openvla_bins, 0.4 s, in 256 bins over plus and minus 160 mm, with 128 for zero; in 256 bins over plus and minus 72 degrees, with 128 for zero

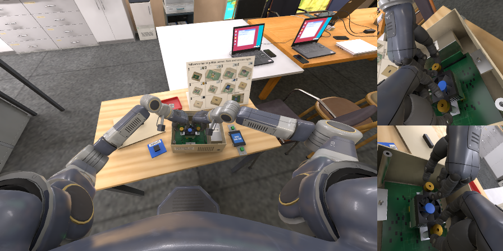R 54 16 687, 0 54 84, -83 -47 30, 5, tips 15 33 124, 17 62 125, 7 44 66, -10 41 58, -21 40 53. L -38 18 684, 0 54 84, -98 16 -10, 17, tips 15 -24 124, 15 -69 125, 6 -43 74, -10 -40 66, -21 -39 60. Base. Head -2 57. Camera 673, 0 -54 -84

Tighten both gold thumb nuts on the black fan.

127 128 128 128 140 147 0 128 128 128 128 128 128 128 129 127 127 129 128 128 129 127 128 128 128 128 128 128 45 128 128 128 128 128 128 128 128 128 128 128 128 128 128 128 128 128 128 128 128
